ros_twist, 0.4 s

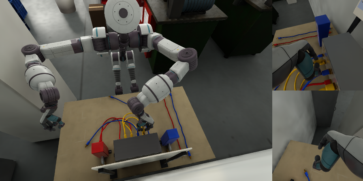R 721 -527 205, 51 35 -79, -1 -91 -41, 16, tips 24 32 133, 25 84 135, 9 54 93. L 812 29 141, 35 -30 -89, 7 -94 35, 1, tips 23 -42 132, 27 -71 135, 9 -56 79. Base. Camera 1073 -98 1069, -54 13 -83, 19 98 3

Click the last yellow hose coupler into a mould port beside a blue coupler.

right_twist: {linear: {x: 0.000, y: 0.000, z: 0.000}, angular: {x: 0.00, y: 0.00, z: 0.00}}
right_gripper: {position: 0.016}
right_thumb: {thumb_x: 0.000, thumb_y: 0.000, thumb_z: 0.000}
right_index: {index_x: 0.000, index_y: 0.000, index_z: 0.000}
right_middle: {middle_x: 0.000, middle_y: 0.000, middle_z: 0.000}
left_twist: {linear: {x: 0.015, y: -0.001, z: -0.006}, angular: {x: 0.00, y: 0.00, z: 0.00}}
left_gripper: {position: 0.000}
left_thumb: {thumb_x: 0.000, thumb_y: 0.000, thumb_z: 0.000}
left_index: {index_x: 0.000, index_y: 0.000, index_z: 0.000}
left_middle: {middle_x: 0.000, middle_y: 0.000, middle_z: 0.000}
cmd_vel: {linear: {x: 0.000, y: 0.000}, angular: {z: 0.000}}
